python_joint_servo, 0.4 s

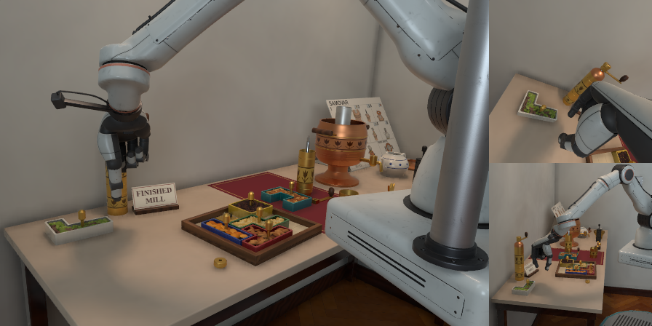R joints -60 37 91 -64 52 83, 489 526 123, 0 -1 -100, 100 -5 0, 25, tips 21 34 177, 22 99 178, 9 62 105, -14 57 94, -30 55 84. Torso joints 464. Camera -392 597 407, 89 -38 -25, -38 -92 4
arm.servo_j([-1.048, 0.651, 1.595, -1.109, 0.910, 1.457])
arm.gripper.move(0.025)
arm.move_thumb(0.021, 0.034, 0.177)
arm.move_index(0.022, 0.099, 0.178)
arm.move_middle(0.009, 0.062, 0.105)
arm.move_ring(-0.014, 0.057, 0.094)
arm.move_little(-0.030, 0.055, 0.084)
torso.move(0.464)

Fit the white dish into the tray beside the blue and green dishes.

arm.servo_j([-0.993, 0.802, 1.422, -0.981, 0.617, 1.165])
